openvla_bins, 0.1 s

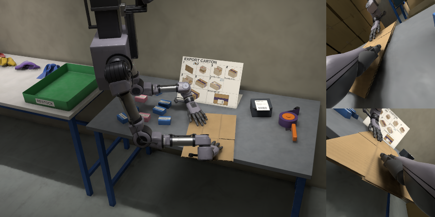R 255 284 1938, 15 69 71, 31 -71 63, 32, tips 55 104 74, 30 145 95, 5 156 98, -20 146 95, -44 120 88. L 198 96 2237, 16 93 33, -33 -26 91, 32, tips 55 -104 74, 31 -145 95, 5 -156 99, -20 -146 96, -44 -122 85. Base. Camera 2043, -7 -84 -54

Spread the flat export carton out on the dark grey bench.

129 127 129 128 128 128 45 128 128 128 128 128 128 128 127 129 128 127 129 128 128 128 120 130 125 128 128 128 44 128 128 128 128 128 128 128 129 128 128 125 124 128 128 128 128 128 128
